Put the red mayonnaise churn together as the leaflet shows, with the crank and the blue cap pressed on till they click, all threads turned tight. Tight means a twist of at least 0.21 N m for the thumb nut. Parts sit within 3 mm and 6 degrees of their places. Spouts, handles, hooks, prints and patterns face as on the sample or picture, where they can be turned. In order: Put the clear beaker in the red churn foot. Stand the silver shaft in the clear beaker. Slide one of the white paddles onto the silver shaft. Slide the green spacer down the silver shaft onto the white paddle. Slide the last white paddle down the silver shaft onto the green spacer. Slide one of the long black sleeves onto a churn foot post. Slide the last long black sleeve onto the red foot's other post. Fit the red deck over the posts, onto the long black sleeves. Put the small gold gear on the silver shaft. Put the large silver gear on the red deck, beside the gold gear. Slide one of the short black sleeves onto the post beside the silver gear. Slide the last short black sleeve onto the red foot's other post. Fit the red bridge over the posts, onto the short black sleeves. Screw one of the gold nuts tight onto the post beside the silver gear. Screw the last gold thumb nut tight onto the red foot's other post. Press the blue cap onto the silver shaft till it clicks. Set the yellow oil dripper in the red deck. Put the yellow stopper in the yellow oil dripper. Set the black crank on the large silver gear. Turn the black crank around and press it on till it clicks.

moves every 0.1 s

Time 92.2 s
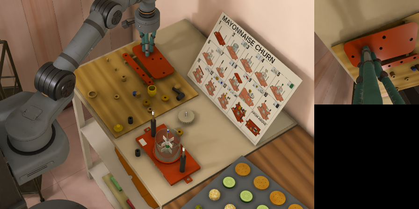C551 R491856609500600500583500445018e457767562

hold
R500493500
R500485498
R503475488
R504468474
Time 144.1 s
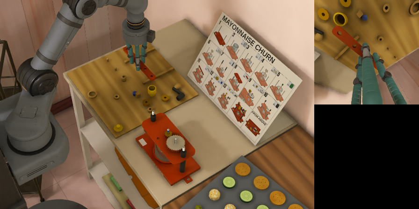C551 R482840575501600500418501443036e441740544

R514476453
R513479452
R514481451
R514482450
R514483450
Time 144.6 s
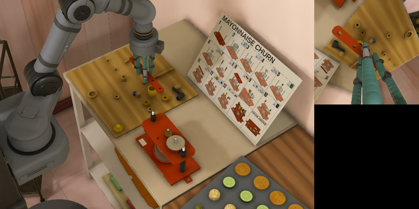C551 R490829548501600500417501444036e441730527

R514483450
R514483450
R514483450
R514483450
R515484450
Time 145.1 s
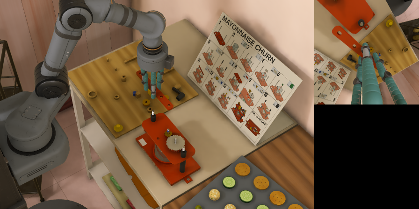C551 R498820521500600500418500443036e442726514

R515484450
R515486450
R514489449
R514495450
R514500452
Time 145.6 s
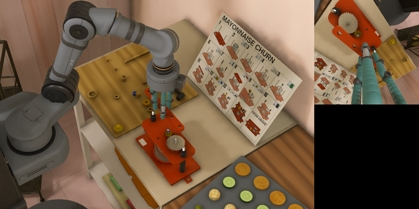C551 R505815494500600500417500444036e448724502

R511510463
R507517474
R503517488
R501512496
R500506500
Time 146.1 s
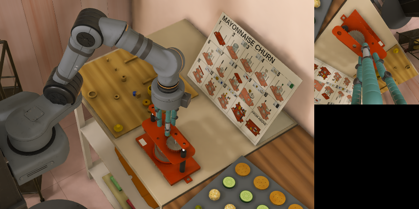C551 R508822484500600499417499444036e454726496

hold
hold
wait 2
R500501500
R500503500501501500500
R500505500
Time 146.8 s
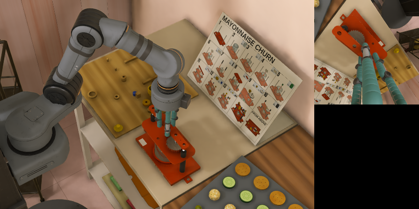C551 R508823484500600500417500444036e454726496

R500505500
R500505500
R500506500e502505502
R500508500
R500509500
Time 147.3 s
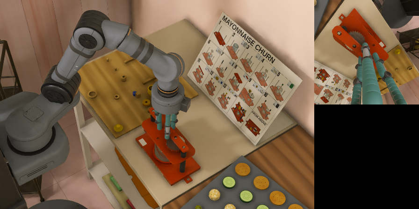C551 R508827485500600500417500444036e456728497

R500508500
R500507499
hold
R500501500
hold
hold
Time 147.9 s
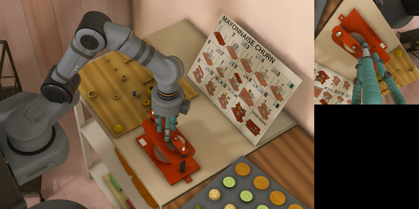C551 R508829484500600500417500444036e457729496

hold
R500500500
R500502500
R500503500
R499502500
R500501500
R500500500
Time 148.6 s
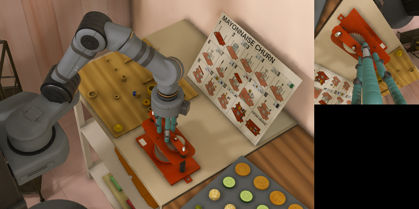C551 R508830484500600500417500444035e457729496

hold
hold
R500500500500500500514
hold
hold
hold
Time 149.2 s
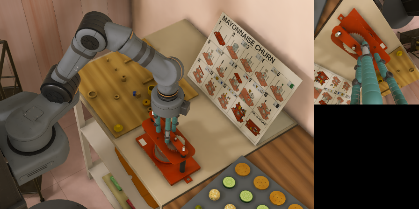C551 R508830484500600500417500444048e457729496

hold
hold
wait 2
R500494500
R500487500
R500477501
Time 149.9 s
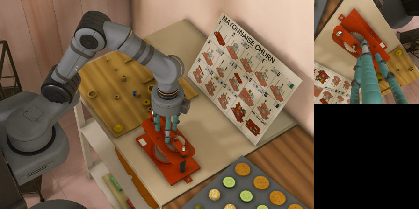C551 R508828484500600500417500444050e456728497

R499471504
R495471517
R490476529500498501500
R490487532500488500500
R491499529500478500500
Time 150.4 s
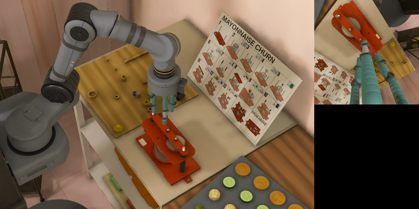C551 R505815494500600500421500438050e448725501

R491506529500469501500
R490510533500465501500
R489513538500464500500
R487516542500465500500
R487519542500465500500
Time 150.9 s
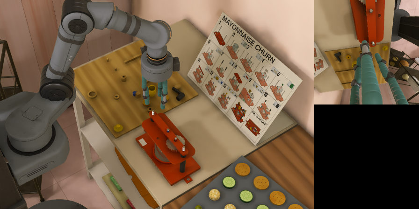C551 R499821513500600499472499404050e445725509

R487521541501464500500
R489521536501465500500
R491520530501467500500
R492522527500474500500
R492525525500482500500
